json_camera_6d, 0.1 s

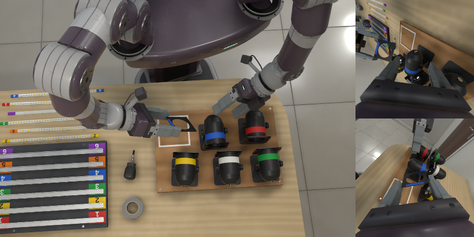R -22 13 1107, 83 11 55, 40 57 -72, 69. L 142 -21 1152, -62 51 60, 74 12 67, 74. Base. Camera 1203, 1 -28 -96
{"right": {"position": [-0.022, 0.013, 1.107], "rotation": [0.388, -0.815, -0.431, 0.400, 0.570, -0.717], "gripper": 0.069}, "left": {"position": [0.142, -0.021, 1.152], "rotation": [-0.266, -0.853, 0.449, 0.735, 0.121, 0.667], "gripper": 0.074}, "base": [0.000, 0.000, 0.000]}

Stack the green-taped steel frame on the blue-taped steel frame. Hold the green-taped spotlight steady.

{"right": {"position": [-0.029, 0.012, 1.118], "rotation": [0.387, -0.637, -0.666, 0.273, 0.769, -0.577], "gripper": 0.058}, "left": {"position": [0.142, -0.021, 1.152], "rotation": [-0.266, -0.853, 0.448, 0.736, 0.121, 0.666], "gripper": 0.074}, "base": [0.000, 0.000, 0.000]}
